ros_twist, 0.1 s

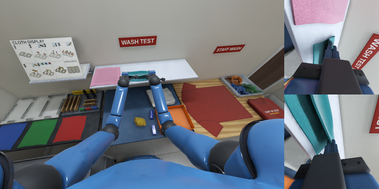R 762 -151 1205, 89 -4 -45, 45 -2 89, 3. L 769 58 1203, 89 -5 -45, 45 -3 89, 6. Base. Head -6 52. Camera 105 -8 1761, 61 -7 -79, -11 -99 0

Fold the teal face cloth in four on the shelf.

right_twist: {linear: {x: -0.021, y: 0.003, z: -0.010}, angular: {x: 0.00, y: -0.06, z: 0.00}}
right_gripper: {position: 0.000}
left_twist: {linear: {x: -0.017, y: 0.001, z: -0.011}, angular: {x: -0.01, y: -0.08, z: 0.00}}
left_gripper: {position: 0.000}
cmd_vel: {linear: {x: 0.000, y: 0.000}, angular: {z: 0.00}}
head: {pan: 0.00, tilt: 0.00}
